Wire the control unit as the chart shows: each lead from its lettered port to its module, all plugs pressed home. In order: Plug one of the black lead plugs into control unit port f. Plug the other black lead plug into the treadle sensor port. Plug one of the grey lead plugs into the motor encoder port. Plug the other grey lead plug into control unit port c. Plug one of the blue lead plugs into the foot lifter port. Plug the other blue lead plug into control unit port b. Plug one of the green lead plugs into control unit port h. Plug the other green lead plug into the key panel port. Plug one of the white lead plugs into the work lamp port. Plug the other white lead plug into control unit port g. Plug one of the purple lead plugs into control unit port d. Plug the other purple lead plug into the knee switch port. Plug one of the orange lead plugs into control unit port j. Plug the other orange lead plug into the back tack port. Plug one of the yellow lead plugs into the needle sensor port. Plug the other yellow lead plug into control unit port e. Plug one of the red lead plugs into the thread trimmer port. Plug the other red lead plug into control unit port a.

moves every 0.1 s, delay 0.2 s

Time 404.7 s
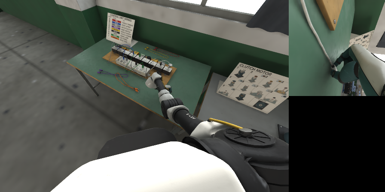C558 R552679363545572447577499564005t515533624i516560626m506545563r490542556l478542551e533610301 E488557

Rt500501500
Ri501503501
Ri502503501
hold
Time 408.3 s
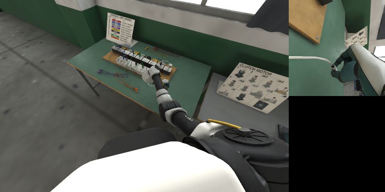C558 R540663372535587466584487553002t514535625i516558626m507545563r490543557l478542552e529611298 E488557

R477476517517508504500
R477476517517508505500
R477475517518508505500
R477475516518508505500
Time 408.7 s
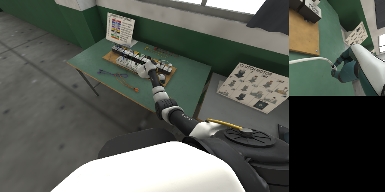C558 R531655380526595485590482539002t514535625i516558626m507545563r490543557l478542552e524608300 E488557

R477474516517508506500
R478471516517508506500
R478468516517508506500
R479464516517508505500
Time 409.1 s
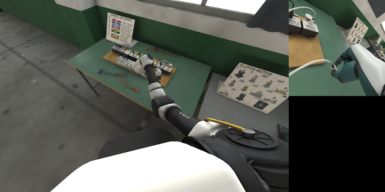C558 R523646387519598503595481526002t514535625i516558626m507545563r490543557l478542552e520605302 E488557

R480461516517508505500
R483458516518508505500
R485457515518508506500
R489463512517509505500
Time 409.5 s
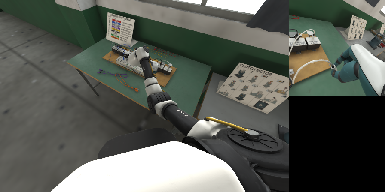C558 R515631395513596525598484510002t514535625i516558626m507545563r490543557l478542552e515600304 E488557

R492471510516509505500
R495481507514508504500
R496488505513507504500
R497494502510506503500
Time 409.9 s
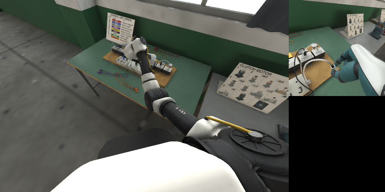C558 R511619400511589544599490495002t514535625i516558626m507545563r490543557l478542552e512597306 E488557

R498497501507504502500
R499498500504502501500
R500499499502501501500
hold
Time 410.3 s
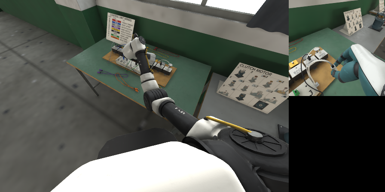C558 R511618402511584553599494488002t514535625i516558626m507545563r490543557l478542552e511597305 E488557

hold
R499498499
B501501500
B506504500
B514508500
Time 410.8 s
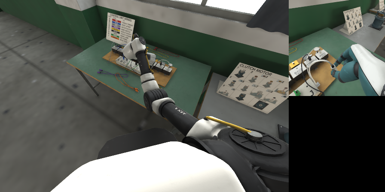C558 R511618402511584553599495488002t514535625i516558626m507545563r490543557l478542552e511597305 E488557

B524513499
B531518499
B538522499
B542525499
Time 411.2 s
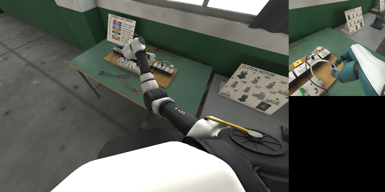C558 R510618402511584554599495488002t514535625i516558626m507545563r490543557l478542552e510597307 E488557

B545526499
B546527499
B545526499
B542525499
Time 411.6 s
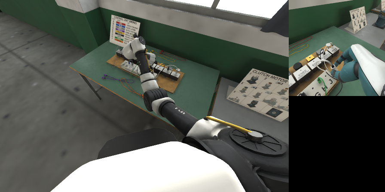C558 R511618402511584553599495488002t514535625i516558626m507545563r490543557l478542552e513597303 E488557

B538522499
Rt502510497i501492498 B533519500
B525514500
B516509500
